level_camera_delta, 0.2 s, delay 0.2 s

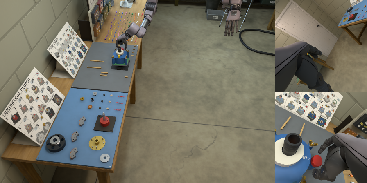R -131 1096 1634, 0 100 -1, -89 1 46, 29, tips 15 16 124, 23 77 125, 5 43 74, -11 40 66, -27 37 59. L 612 806 1385, 11 94 -31, 51 21 83, 96, tips 15 12 123, 26 -105 124, 5 -106 125, -16 -106 122, -40 -102 103. Base. Camera 1213, 0 70 71, 100 0 0

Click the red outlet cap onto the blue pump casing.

R492428482500500500500t500500500i500500500m500500500r500500500l500500499 L500500500 B500500500
